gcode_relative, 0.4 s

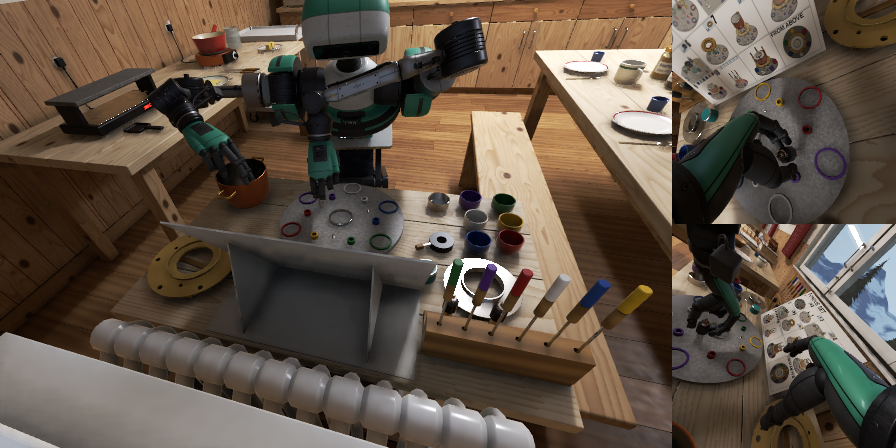R 545 -251 887, 14 21 -97, 55 79 26, 96, tips 15 -12 123, 23 106 124, 6 106 125, -10 40 67, -21 39 60. L 452 -71 784, -31 -5 -95, -94 -14 31, 28, tips 16 -25 124, 24 -68 126, 6 -68 126, -10 -40 66, -22 -39 60. Base. Camera 1123 77 1261, -73 -12 -67, -10 99 -7

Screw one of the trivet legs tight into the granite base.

T2 G91 G1 X0.3 Y0.3 Z-0.4 A0.2 B0.0 C-3.0 S6.7
T2 M100 (thumb) 0.1 -9.5 -3.1
T2 M100 (index) -0.9 5.3 -1.8
T2 M100 (middle) 0.0 3.8 -2.4
T2 M100 (ring) 0.0 0.0 -2.1
T2 M100 (little) 0.9 0.1 -1.5
